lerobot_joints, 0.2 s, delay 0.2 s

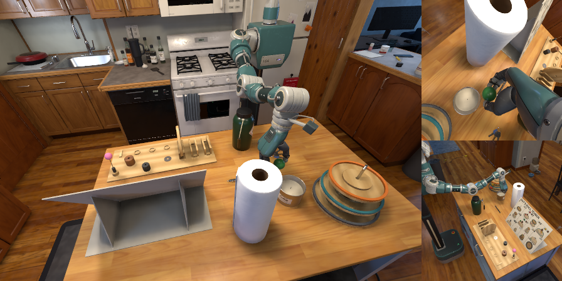R joints 69 10 -11 43 3 -105 84, 724 -234 185, 4 43 -90, 9 -90 -42, 31, tips 15 22 124, 24 69 126, 6 68 125, -10 43 56, -22 42 51. Torso joints 816. Base. Camera 1121 -534 667, -76 14 -64, 21 98 -4
{"j1.pos": 68.5, "j2.pos": 9.7, "j3.pos": -11.3, "j4.pos": 43.3, "j5.pos": 2.7, "j6.pos": -105.1, "j7.pos": 83.7, "grip.pos": 32, "thumb_x.pos": 15.4, "thumb_y.pos": 22.4, "thumb_z.pos": 124.4, "index_x.pos": 24.0, "index_y.pos": 69.0, "index_z.pos": 125.6, "middle_x.pos": 6.3, "middle_y.pos": 67.8, "middle_z.pos": 125.2, "ring_x.pos": -10.1, "ring_y.pos": 42.6, "ring_z.pos": 55.7, "little_x.pos": -22.0, "little_y.pos": 42.2, "little_z.pos": 50.8, "t1.pos": 816.5, "forward.pos": 0.0, "left.pos": 0.0, "turn_left.pos": 0.0}

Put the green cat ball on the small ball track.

{"j1.pos": 66.8, "j2.pos": 0.4, "j3.pos": -23.3, "j4.pos": 47.4, "j5.pos": -5.9, "j6.pos": -102.3, "j7.pos": 95.0, "grip.pos": 17, "thumb_x.pos": 16.9, "thumb_y.pos": 37.5, "thumb_z.pos": 121.3, "index_x.pos": 22.7, "index_y.pos": 60.3, "index_z.pos": 123.7, "middle_x.pos": 6.1, "middle_y.pos": 61.4, "middle_z.pos": 123.2, "ring_x.pos": -10.6, "ring_y.pos": 42.1, "ring_z.pos": 56.3, "little_x.pos": -21.3, "little_y.pos": 41.3, "little_z.pos": 51.4, "t1.pos": 817.4, "forward.pos": 0.0, "left.pos": 0.1, "turn_left.pos": 0.0}
